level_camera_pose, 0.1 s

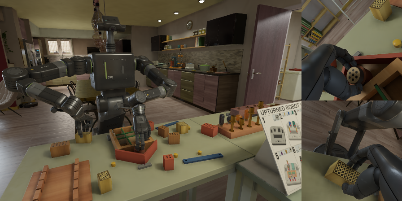R -382 407 827, 1 100 1, 1 -1 100, 36, tips 15 21 125, 23 71 125, 6 73 125, -10 40 66, -22 39 59. L -59 397 679, 1 100 0, -24 0 97, 38, tips 16 -19 125, 24 -72 126, 6 -72 125, -10 -43 56, -22 -42 51. Base. Camera 462, 0 26 97, 100 1 0
R405602457501600501501499600036t500500500i500500500m500500500r500500500l500500500 L485599420501600500476500597038t500500500i500500500m500500500r500500500l500500500 B500500500

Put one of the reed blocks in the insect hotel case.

R405602457501600501501499600027t500505500i500495500m500496500 L485599420501600500476500597049t500504500i500494500m500494500r500501504l501502503
